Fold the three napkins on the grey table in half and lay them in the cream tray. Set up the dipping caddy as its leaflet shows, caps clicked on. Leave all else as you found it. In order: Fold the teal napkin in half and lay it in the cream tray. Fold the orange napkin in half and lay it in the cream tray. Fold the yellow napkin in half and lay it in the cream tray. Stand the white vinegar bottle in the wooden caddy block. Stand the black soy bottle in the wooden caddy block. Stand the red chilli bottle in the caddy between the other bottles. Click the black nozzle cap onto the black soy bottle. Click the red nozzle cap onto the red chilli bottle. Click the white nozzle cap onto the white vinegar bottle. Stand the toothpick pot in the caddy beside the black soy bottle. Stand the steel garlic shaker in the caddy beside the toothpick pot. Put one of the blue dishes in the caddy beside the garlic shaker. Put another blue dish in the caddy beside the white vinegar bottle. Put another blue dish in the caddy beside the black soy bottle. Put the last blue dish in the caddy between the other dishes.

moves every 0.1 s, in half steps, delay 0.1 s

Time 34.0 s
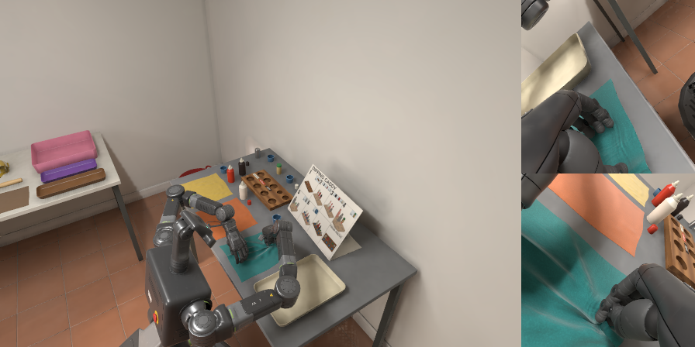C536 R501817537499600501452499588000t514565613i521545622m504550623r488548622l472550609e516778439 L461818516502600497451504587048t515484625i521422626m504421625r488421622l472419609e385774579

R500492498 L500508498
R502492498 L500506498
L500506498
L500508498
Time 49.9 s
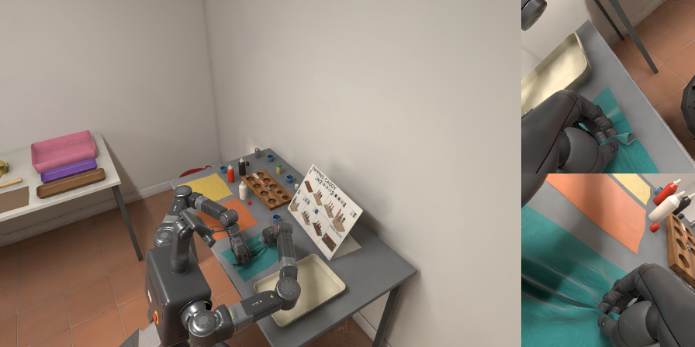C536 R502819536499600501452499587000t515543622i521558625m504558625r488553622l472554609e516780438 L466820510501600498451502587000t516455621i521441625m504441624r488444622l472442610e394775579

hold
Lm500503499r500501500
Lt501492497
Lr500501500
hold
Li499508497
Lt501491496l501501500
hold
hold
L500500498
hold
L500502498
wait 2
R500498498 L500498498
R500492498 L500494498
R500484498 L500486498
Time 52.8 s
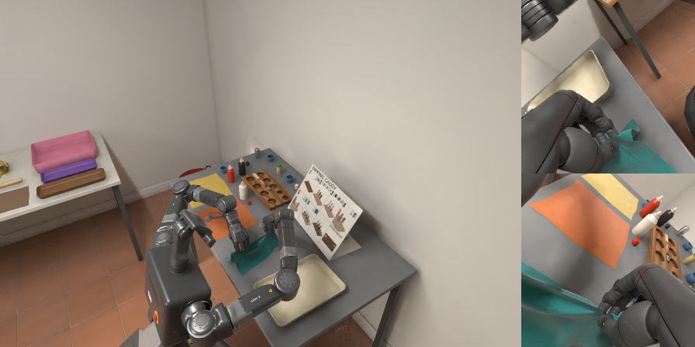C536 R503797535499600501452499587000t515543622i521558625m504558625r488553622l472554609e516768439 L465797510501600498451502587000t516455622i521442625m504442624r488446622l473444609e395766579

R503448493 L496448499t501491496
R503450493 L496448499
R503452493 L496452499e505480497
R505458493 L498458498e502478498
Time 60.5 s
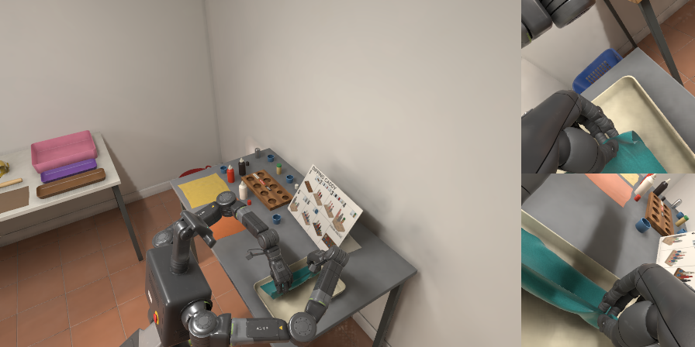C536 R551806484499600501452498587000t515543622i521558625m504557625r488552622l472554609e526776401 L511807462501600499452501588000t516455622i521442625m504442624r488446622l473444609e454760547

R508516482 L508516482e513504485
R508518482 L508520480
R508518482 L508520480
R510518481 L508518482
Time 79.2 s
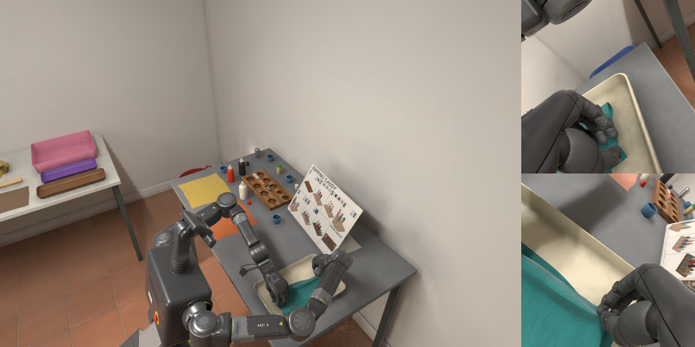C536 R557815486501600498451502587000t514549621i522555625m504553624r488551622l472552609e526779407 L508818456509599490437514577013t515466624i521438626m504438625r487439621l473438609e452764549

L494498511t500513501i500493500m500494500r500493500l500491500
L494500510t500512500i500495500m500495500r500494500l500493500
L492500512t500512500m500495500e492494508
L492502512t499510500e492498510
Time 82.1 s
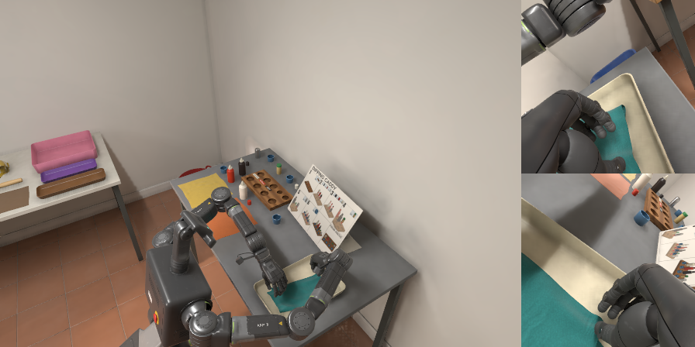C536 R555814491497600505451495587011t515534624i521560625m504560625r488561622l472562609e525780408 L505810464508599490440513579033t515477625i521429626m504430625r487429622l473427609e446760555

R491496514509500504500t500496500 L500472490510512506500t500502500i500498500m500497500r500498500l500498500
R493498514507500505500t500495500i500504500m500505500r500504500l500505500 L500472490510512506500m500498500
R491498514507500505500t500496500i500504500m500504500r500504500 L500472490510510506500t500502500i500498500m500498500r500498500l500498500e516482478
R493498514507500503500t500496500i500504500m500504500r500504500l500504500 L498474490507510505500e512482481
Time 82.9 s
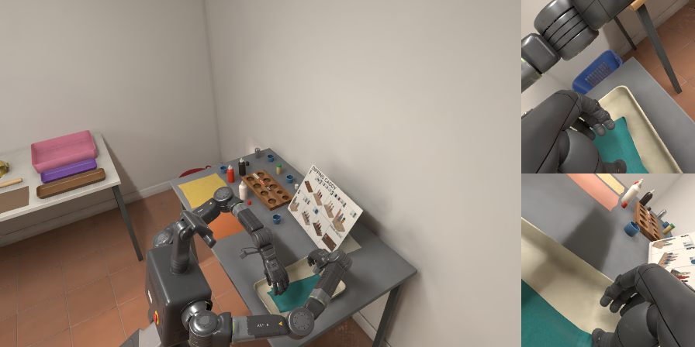C536 R553814496492599514452484586029t515525624i521569625m504569625r487570622l472572610e525783410 L505801461500600500451500587039t515480625i521426626m504426625r487426622l473423609e451754548

R498514500 L498496500
R498514498
R496512501
R496508501
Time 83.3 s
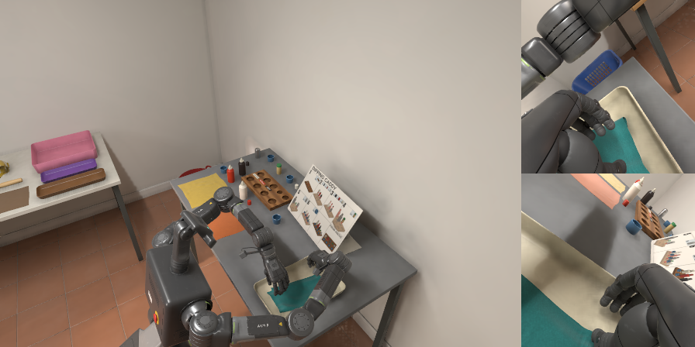C536 R553817496492599514452484586029t515525624i521569625m504569625r487570622l472572610e525784410 L505801461500600500451500587039t515480625i521426626m504426625r487426622l473423609e451754548

R498504500
hold
Rt500499500
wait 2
R498502500t500498501
R500500500
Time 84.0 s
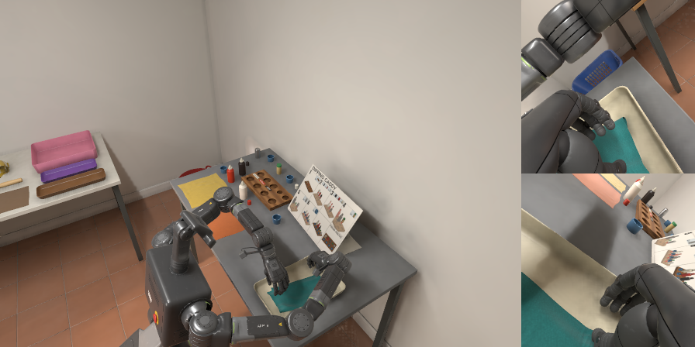C536 R553818496493599514452485586028t515525624i521569625m504569625r487570622l472572610e525785410 L505801461500600500451500587039t515480625i521426626m504426625r487426622l473423609e451754548

R504500499
R506502499
R508502498t500497500
R510502498
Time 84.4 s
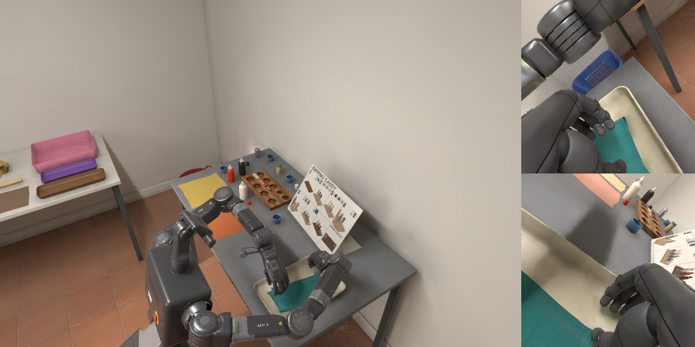C536 R554817496493599514452484586028t516526625i521569625m504569625r487570622l472572610e525784411 L505801461500600500451500587039t515480625i521426626m504426625r487426622l473423609e451754548

R512502497t499496500
R512502497
R509500496
R509500496t498497501
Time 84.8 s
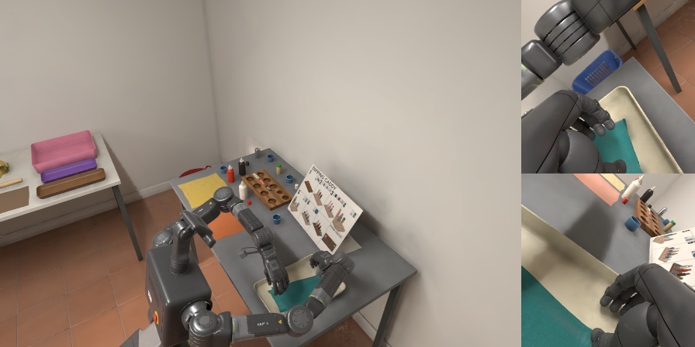C536 R556818496492599514452484586029t516525624i521569625m504569625r487570622l473572609e524784413 L505801461500600500451500587039t515480625i521426626m504426625r487426622l473423609e451754548

R511502495t498497501
R513502495
R513502493l496499500
R513502493
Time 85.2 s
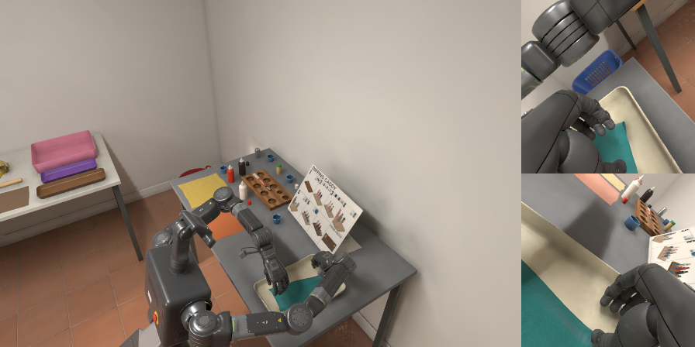C536 R558817495492599514451484586029t515524625i521569625m504569625r488570622l476573609e524783414 L505801461500600500451500587039t515480625i521426626m504426625r487426622l473423609e451754548

R513502493l495498500
R509502494l498499500
Rl501500500
R501502496
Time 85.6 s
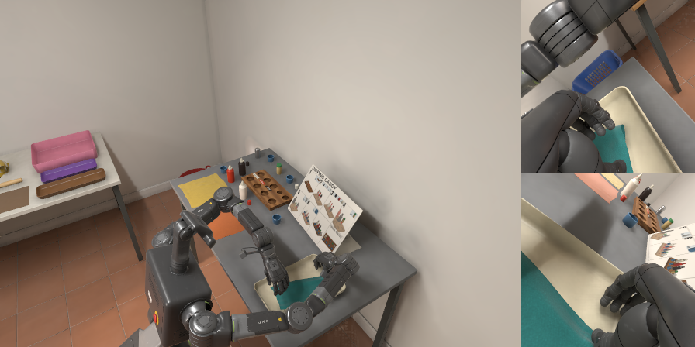C536 R561817494492599514452484586029t515525625i521569625m504569625r488570622l471571609e524782415 L505801461500600500451500587039t515480625i521426626m504426625r487426622l473423609e451754548

hold
R500502498t500496500
hold
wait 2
R500502498
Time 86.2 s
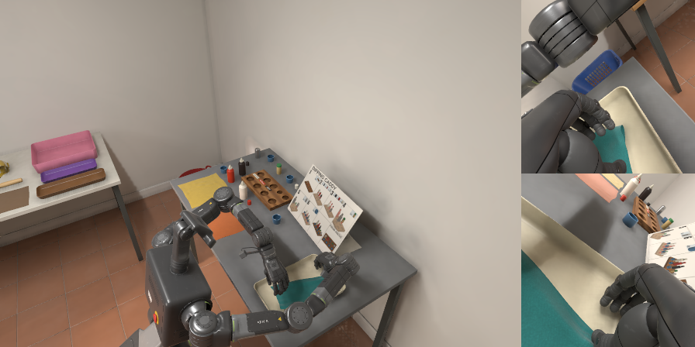C536 R561817494493599514452484586030t515524624i521569625m504569625r488570622l473572609e524782415 L505801461500600500451500587039t515480625i521426626m504426625r487426622l473423609e451754548

R501502496
R503502495
R505502493r500500499
R507502492
R508502490t500498501
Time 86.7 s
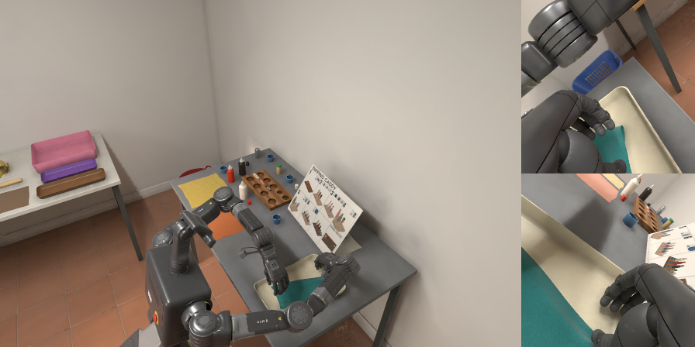C536 R561818493492599514452484586030t515524624i521569625m504569625r488571622l473572609e524782416 L505801461500600500451500587039t515480625i521426626m504426625r487426622l473423609e451754548

R508502490r499498500
R508502488t501497501
R510502488r499496500
R508502488
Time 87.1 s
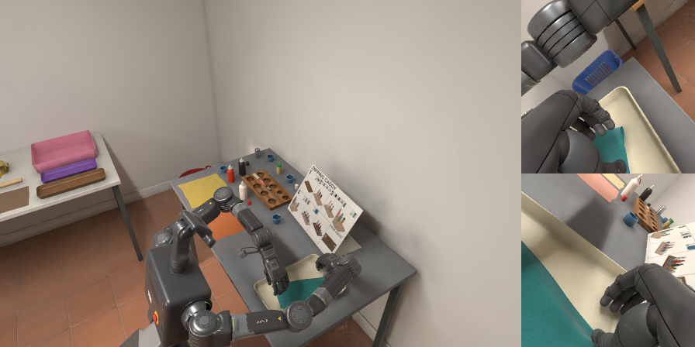C536 R563817492492599514451484586029t515524625i521569625m504569625r488572622l473572609e524782416 L505801461500600500451500587039t515480625i521426626m504426625r487426622l473423609e451754548

R507502492r499496499
R505502493t500497500r499496499
R503498495r499496499
R503494495
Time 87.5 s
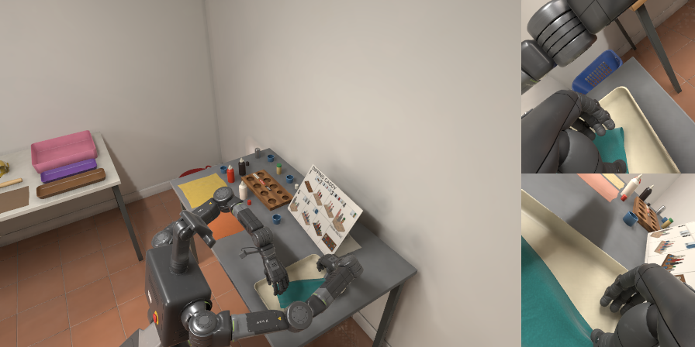C536 R563817491492599514451484586030t515524624i521569625m504569625r488571621l473572609e524782416 L505801461500600500451500587039t515480625i521426626m504426625r487426622l473423609e451754548

R502484498
R500474498t500499500
R498464498t500502500
R496458501
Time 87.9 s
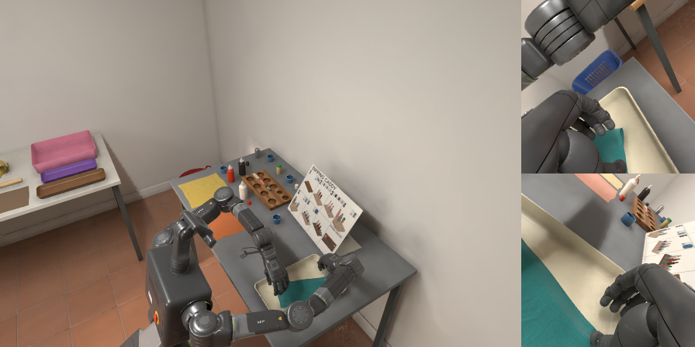C536 R564815490492599514452484586032t515522625i521569625m504569625r487567621l473572609e524780415 L505801461500600500451500587039t515480625i521426626m504426625r487426622l473423609e451754548

R496458501r501502501
R496462501
R496470499
R496478499r500501500e499482504
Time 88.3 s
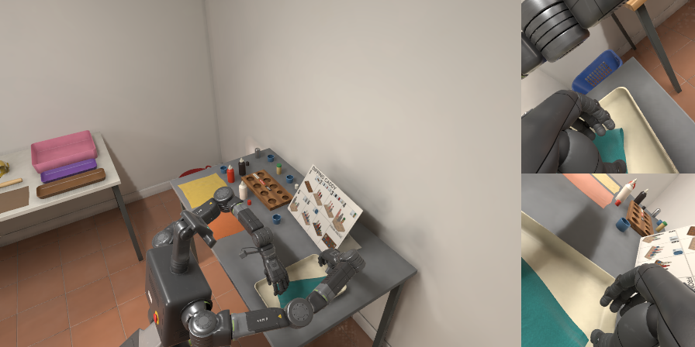C536 R564807490493599514452484586030t515524625i521569625m504569625r488569622l473572609e524777416 L505801461500600500451500587039t515480625i521426626m504426625r487426622l473423609e451754548

hold
hold
hold
hold
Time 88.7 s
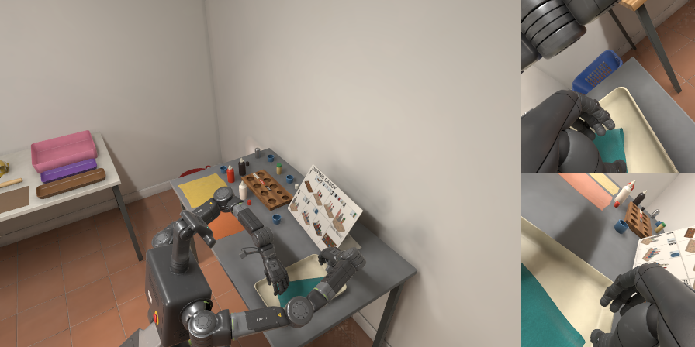C536 R564805490493599514452484586030t515524625i521569625m504569625r488570622l473572609e525774416 L505801461500600500451500587039t515480625i521426626m504426625r487426622l473423609e451754548

hold
R497502497t500503500i500499500r500499500l500499500
R498508490502500502500t500508498i499496499m500498499r500496500l500496500
R499518484505500503500t499504500i500497500m500496500
R500526480507500503500t500504499i500498500m500499500r500495500l500495500
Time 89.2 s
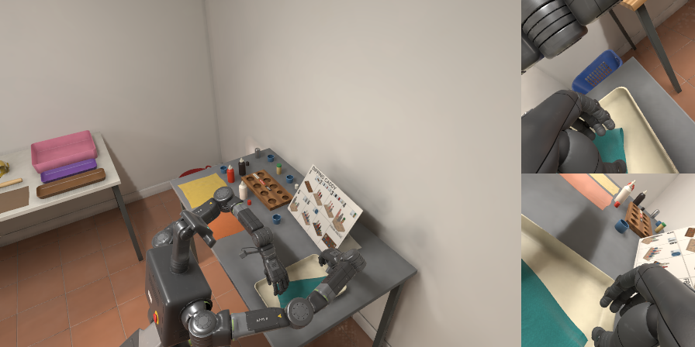C536 R564807489491599515452483586022t515529624i521566625m504568625r488567622l473569609e525776414 L505801461500600500451500587039t515480625i521426626m504426625r487426622l473423609e451754548

R499528478507500503500t500498501m500500501r500498500l500498500
R499528478505500503500t500503500i500496500m500496500r500496500l500496500
R498522482505500503500
R499518488t500503500m500495500r500498500
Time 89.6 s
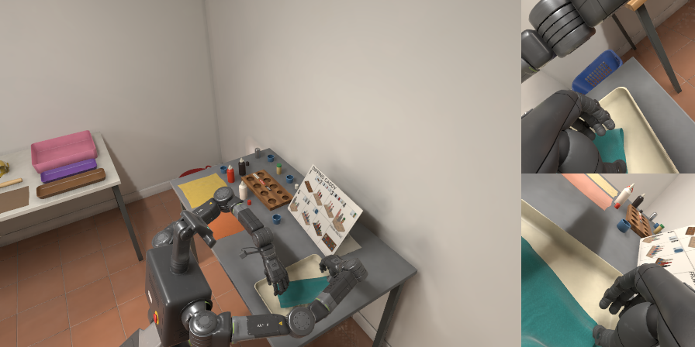C536 R565813485490598518452479585019t515530624i521564625m504565625r488563622l473565609e525780410 L505801460500600500451500587039t515480625i521426626m504426625r487426622l473423609e451754548

R498514492t500504499m500499499
R497514497t500500501m500499500
R496512499t500503500i500498500m500499500
R496510501t501508498i500495499m500497500
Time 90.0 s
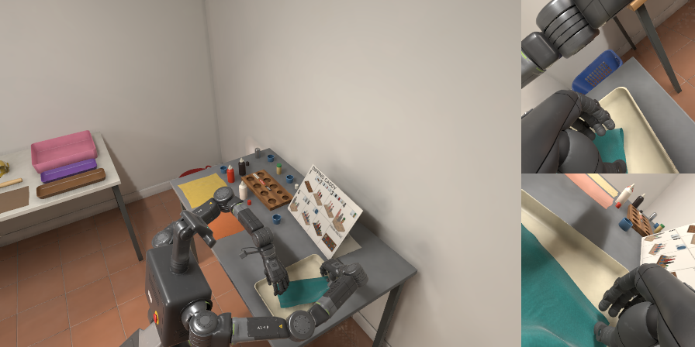C536 R565816484489598519453478585014t515533624i521562625m504562625r488562622l473564609e525783408 L505801461500600500451500587039t515480625i521426626m504426625r487426622l473423609e451754548

R498508500t500499500i500500501m500499500
Ri500502500
R495502503500500500500
R493502506i500501500l499500500
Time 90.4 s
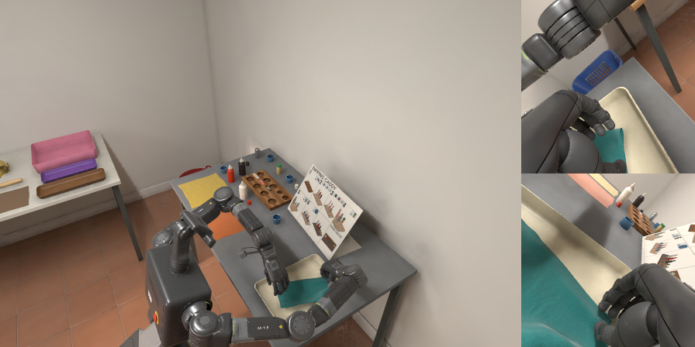C536 R565817484490597520453478585012t515533624i521561625m504561625r488562622l473564609e525784408 L505801460500600500451500587039t515480625i521426626m504426625r487426622l473423609e451754548

R490502508
R488502511
R487502513l499502500
R485502516
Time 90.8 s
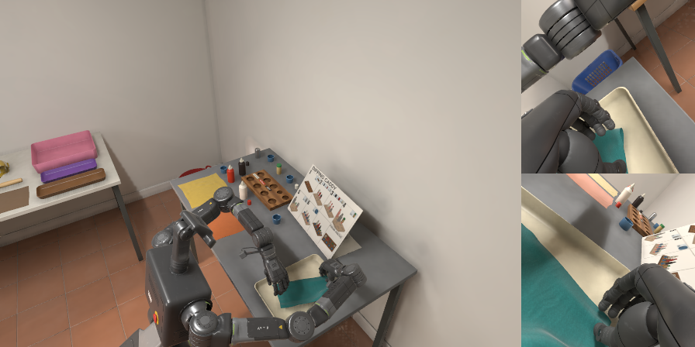C536 R564817485490597520453477585014t515532624i521562626m504561625r488562622l473563609e525784408 L505801460500600500451500587039t515480625i521426626m504426625r487426622l473423609e451754548

R483502516
R481502516
R483502516
R483502516l500501501
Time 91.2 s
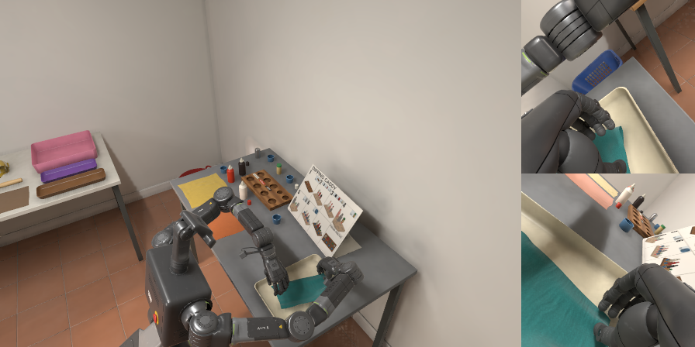C536 R561817488490597520453477585013t515532624i521562626m504561625r488562622l472564609e525785409 L505801461500600500451500587039t515480625i521426626m504426625r487426622l473423609e451754548

R483500516l501500500
R481500516
R481500516
R481500516e501498504
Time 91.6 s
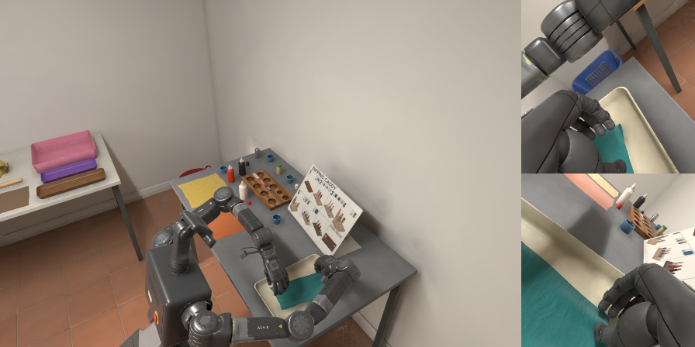C536 R559817491489597520453478585013t515533624i521562626m504561625r488562622l473564609e525786409 L505801461500600500451500587039t515480625i521426626m504426625r487426622l473423609e451754548

R481500516
R483500514
R483500514
R483500514
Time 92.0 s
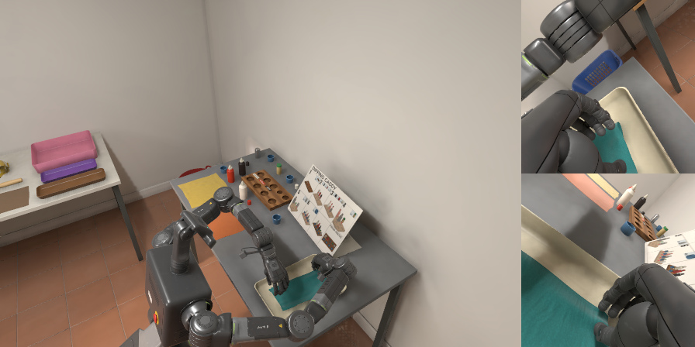C536 R556817494489597520453478585013t515533624i521562626m504561625r488562622l473564609e525786409 L505801461500600500451500587039t515480625i521426626m504426625r487426622l473423609e451754548

R481500514
R481500514
R482500512t500499501
R484500510
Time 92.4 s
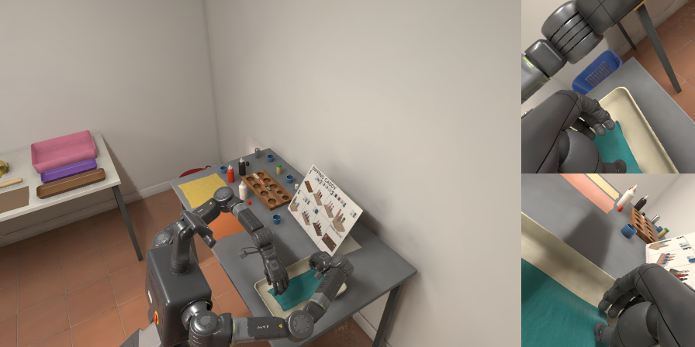C536 R553817497489597520453478585013t515533624i521562626m504561625r488562622l473564609e525786410 L505801461500600500451500587039t515480625i521426626m504426625r487426622l473423609e451754548

R488502509
R489502506
R491498504
R494494501t500498500
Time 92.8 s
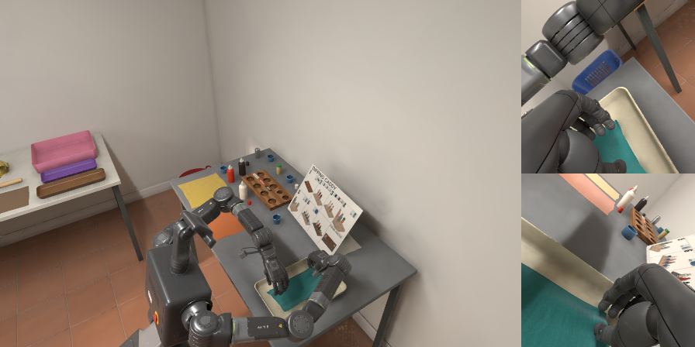C536 R552817498489598520453478585013t515533625i521562626m504561625r488562622l473564609e525787410 L505801461500600500451500587039t515480625i521426626m504426625r487426622l473423609e451754548

R496484501
R498476500m500501501r500501500
R498476498
R499482494498500498500t500499500i500502500m500503500r500502500l500502500
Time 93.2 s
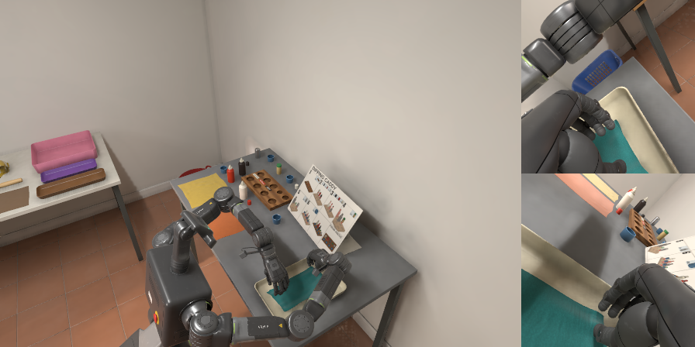C536 R552815498489597520453478585015t515531625i521562626m504561625r488562622l473564609e525786410 L505801461500600500451500587039t515480625i521426626m504426625r487426622l473423609e451754548

R499480486495500497500r500502500
R500474482491500496500
R501468477490500494500t501497500i500504500m500503500r500503500l500503500
R503464475488500492500t501498500i500502500m500501500r500501500l500502500
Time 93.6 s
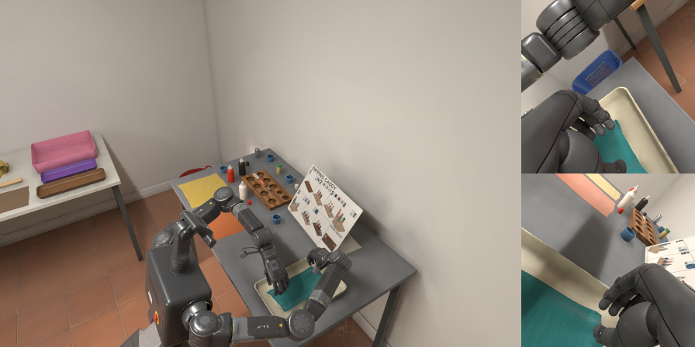C536 R552811495491598516452482586018t514530625i521563626m504564625r488564622l473566609e525783409 L505801461500600500451500587039t515480625i521426626m504426625r487426622l473423609e451754548

R504464472488500492500t500495500i500505500m500505500r500505500l500505500
R502464473489500494500t500498500i500501500m500501500r500501500l500501500
R502464473489500494500t500494500i500505500m500506500r500506500l500505500
R502464473489500494500t500499500i500501500m500501500r500501500l500501500e501466494
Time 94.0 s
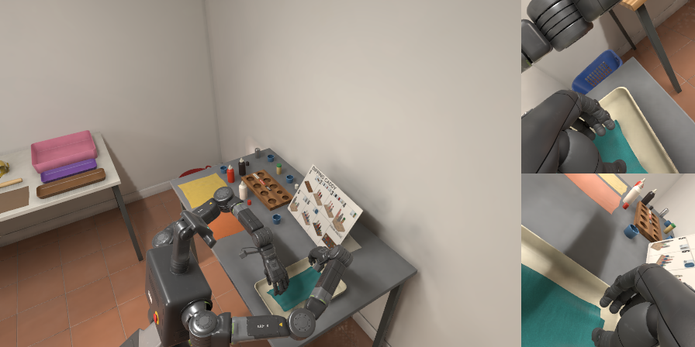C536 R553805490495600508452490587026t515526625i521567626m504567625r488568622l473570609e526778407 L505801461500600500451500587039t515480625i521426626m504426625r487426622l473423609e451754548

R503466475490500494500t500494500i500506500m500506500r500506500l500506500
R502468479490500494500t500499500i500501500m500501500r500501500l500501500
R499476484493500495500t500496500i500504500m500504500r500504500l500504500
R498482490495500497500
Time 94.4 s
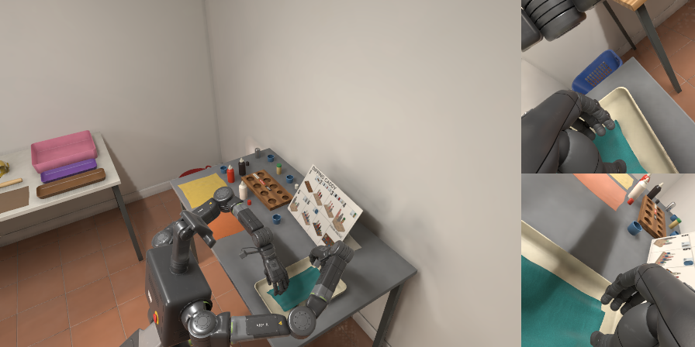C536 R554799485499600502452498587034t515522625i521572626m504572625r488572622l472574609e526773405 L505801460500600500451500587039t515480625i521426626m504426625r487426622l473423609e451754548

R499492494498500498500
Rl500501500
hold
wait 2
B500506500
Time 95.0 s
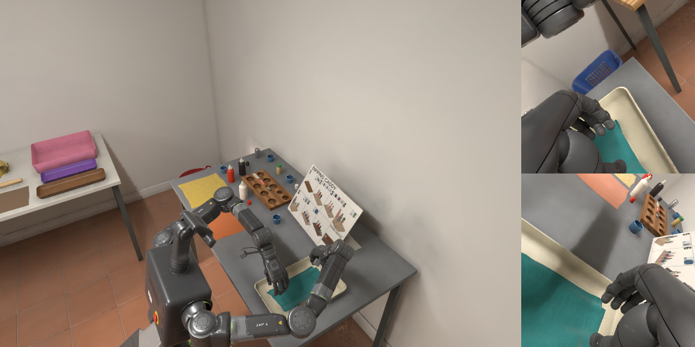C536 R555797484500600500452500587039t515520625i521574626m504574625r488575622l472576609e526771405 L505801461500600500451500587039t515480625i521426626m504426625r487426622l473423609e451754548

B500517500
B500530500
B500542500
B500552500
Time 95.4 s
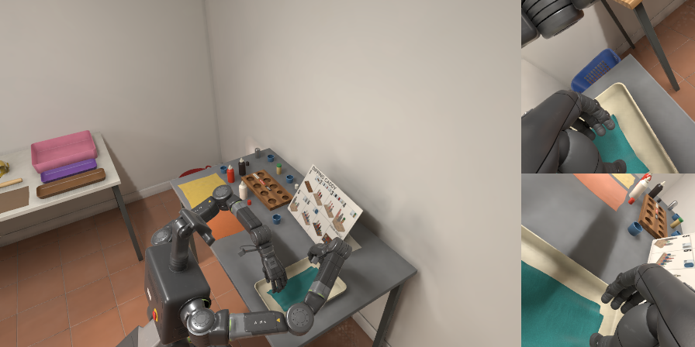C536 R551798491500600501452499587039t515520625i521574626m504574625r488575622l472576609e521771415 L501801468500600500451500587039t515480625i521426626m504426626r487426622l473423609e445754558

B500559500
B500563500
B500566500
B500566500
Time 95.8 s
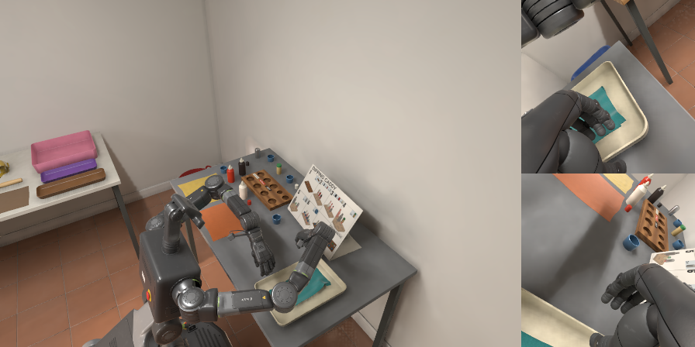C536 R539797511500600500451500587039t515520625i521574626m504574625r488575622l472576609e511771432 L490801487500600500451500587039t515480625i521426626m504426626r487426622l473423609e436754575

B500563501
B499558501
B500551500
R499498496 B500542499
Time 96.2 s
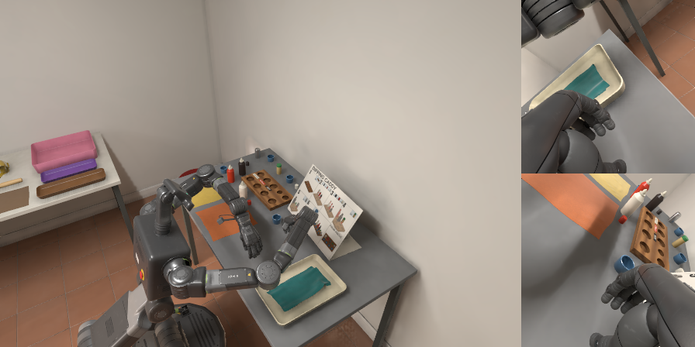C536 R526797535500600500451500587039t515520625i521574626m504574625r488575622l472576609e498771455 L477801511500600500451501587039t515480625i521426626m504426625r487426622l473423609e423754598

B500531500
B500519500
hold
hold
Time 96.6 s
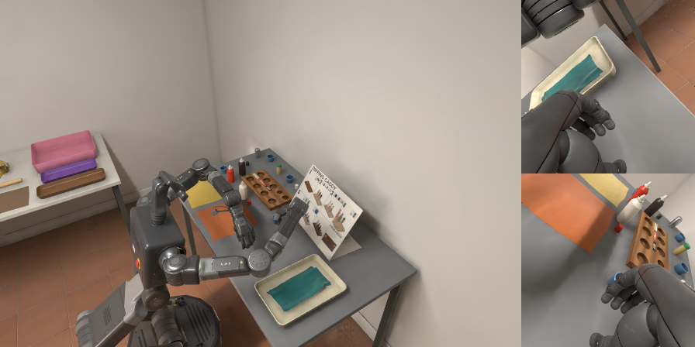C536 R519797547500600500451500587039t515520625i521574626m504574625r488575622l472576609e491771467 L469801524500600499451501587039t515480625i521426626m504426625r487426622l473423609e416754610

hold
hold
hold
hold
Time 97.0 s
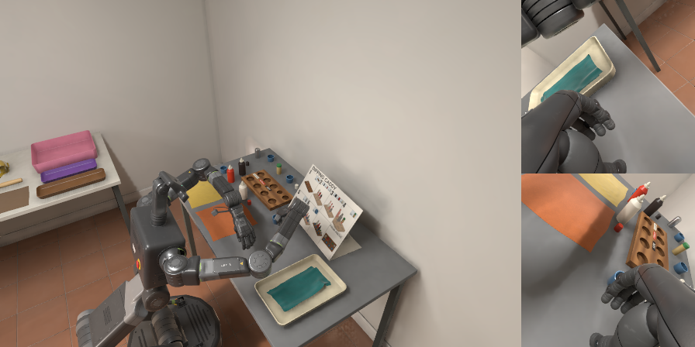C536 R520798546500600500452500587039t515520625i521574626m504574625r488575622l472576609e491771467 L470801522500600500451500587039t515480625i521426626m504426625r487426622l473423609e416754610

hold
hold
R492496502 L493496504
R483494508t500499500i500501500m500501500l500501500 L486494511t500501500i500499500m500499500r500499500
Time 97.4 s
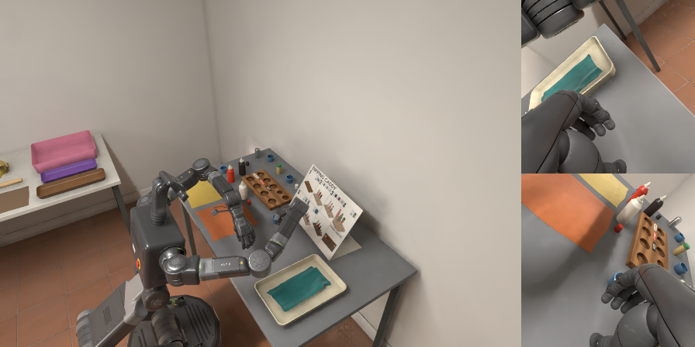C536 R519797546500600500451500587039t515520625i521574626m504574625r488575622l472576609e491771467 L470801523500600500451500587039t515480625i521426626m504426625r487426622l473423609e416754610

R471492517 L476492522
R458492524r500501500l500501500 L466490532r500499500l500499500
R442490535 L455488545
R431490542t500499500i500501500m500501500r500502500l500501500 L445488555t501501500i500499500m500499500r500499500l500499500
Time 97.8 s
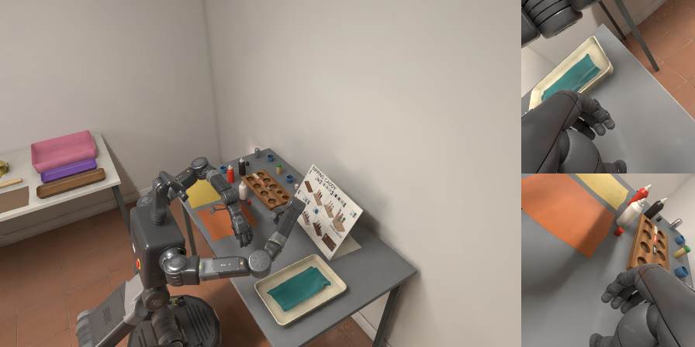C536 R514796550500600500452500587041t515519625i521575626m504575625r487575622l472577609e491772468 L465800527500600500451500587041t514481625i521425626m504425626r487425622l473423609e411754616

R423490552r500501500 L438488563e434500555
R420494556t500498500i500501500r500501500l500501500 L435490568t500502500i500499500m500499500r500499500l500499500e425500558
R421496560l500501500 L435490570m500499500r500499500
R422498562i500501500m500501500r500501500l500502500e494494540 L435494570i500499500m500499500r500499500l500498500
